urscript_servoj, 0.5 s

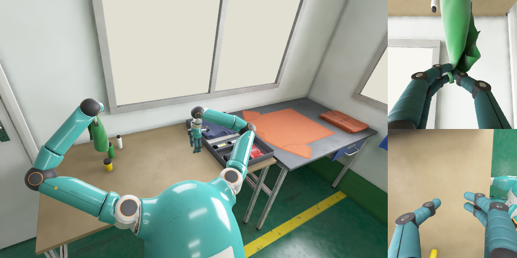R joints 133 79 -65 115 118 -105 -107, 424 -190 972, -1 0 -100, -100 2 1, 44, tips 0 -31 145, 12 30 147, -12 30 146. L joints 143 91 -58 105 -104 86 136, 588 301 1211, 88 1 -47, -2 100 0, 0, tips 0 5 146, 12 -8 146, -12 -7 147. Torso joints 301. Base. Camera -416 240 1727, 75 -37 -55, -39 -92 8
servoj([2.3245, 1.3721, -1.1265, 2.0096, 2.0641, -1.8378, -1.8658]) # right
rq_move(167) # right
set_thumb([0.000, -0.031, 0.145]) # right
set_index([0.012, 0.030, 0.147]) # right
set_middle([-0.012, 0.030, 0.146]) # right
servoj([2.5015, 1.5836, -1.0174, 1.8334, -1.8175, 1.5084, 2.3821]) # left
rq_move(255) # left
set_thumb([0.000, 0.005, 0.146]) # left
set_index([0.012, -0.008, 0.146]) # left
set_middle([-0.012, -0.007, 0.147]) # left
set_torso([0.301])
set_base([0.000, 0.000, 0.0000])

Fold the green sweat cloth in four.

set_middle([-0.012, 0.030, 0.147]) # right
set_thumb([0.000, -0.021, 0.131]) # left
set_index([0.012, 0.009, 0.138]) # left
set_middle([-0.012, 0.014, 0.137]) # left
set_base([-0.003, -0.077, 0.0518])
